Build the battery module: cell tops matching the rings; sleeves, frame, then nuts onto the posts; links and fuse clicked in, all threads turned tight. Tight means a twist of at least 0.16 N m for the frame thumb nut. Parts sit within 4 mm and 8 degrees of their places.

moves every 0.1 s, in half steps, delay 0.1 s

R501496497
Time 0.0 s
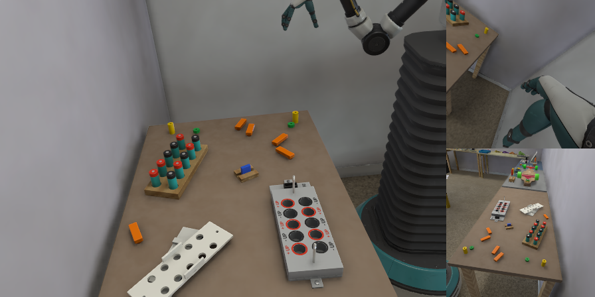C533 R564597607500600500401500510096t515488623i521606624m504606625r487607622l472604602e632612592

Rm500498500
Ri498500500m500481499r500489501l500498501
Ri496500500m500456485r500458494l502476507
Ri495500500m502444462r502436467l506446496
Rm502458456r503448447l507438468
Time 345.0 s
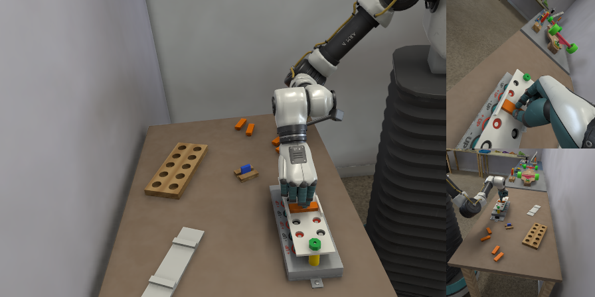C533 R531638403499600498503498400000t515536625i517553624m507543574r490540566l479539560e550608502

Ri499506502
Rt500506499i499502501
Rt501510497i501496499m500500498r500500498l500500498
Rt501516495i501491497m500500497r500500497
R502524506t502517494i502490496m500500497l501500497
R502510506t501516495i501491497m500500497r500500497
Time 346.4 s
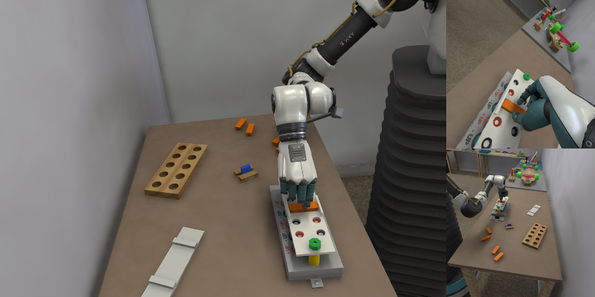C533 R531637404500600500503500400011t515529624i515565625m507544573r490540565l479539559e548606503

Ri500502500
hold
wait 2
R502504499
R502516499
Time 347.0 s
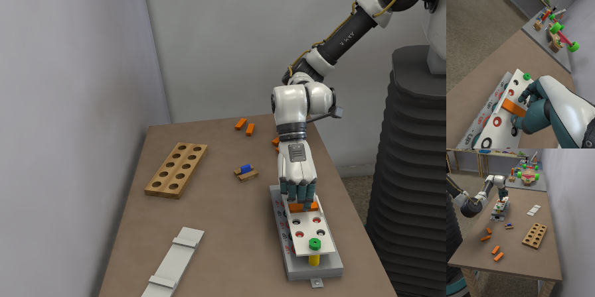C533 R531637404500600500503500400017t515525624i515569626m507544574r490540566l479539559e548606503

R502518499t500506500i500495500
R503512501
Ri500494500
Rt500504500i500494500
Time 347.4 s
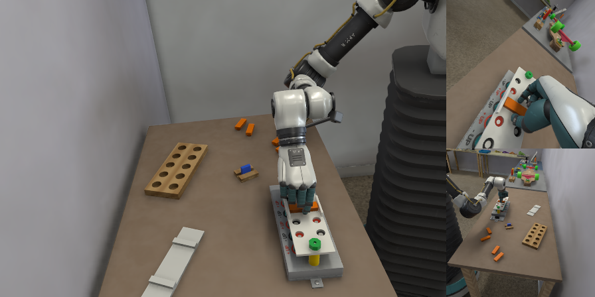C533 R531640404500600500503500400011t515528624i515566626m507544574r490540566l479539559e550608503

R502496499t500504500i500499500
Rt500504500
Rt500504499i501492498
Rt501510497i502485496m500500498r500500498l500500498
Rt501516494i503480493m500500497r500500497
Ri503480493m500500497l501500497
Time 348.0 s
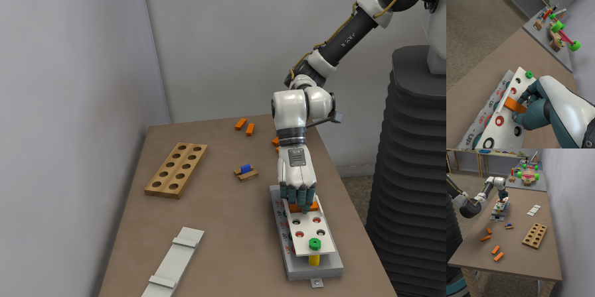C533 R531640404500600500503500400007t515532625i515564626m507544573r490540566l479539559e550608503

Rt501517494i503480493m500500497r500500497
Rm500500497r500500497l501501497
Ri503481494m500500497
Rm500500497r500500497l500500498
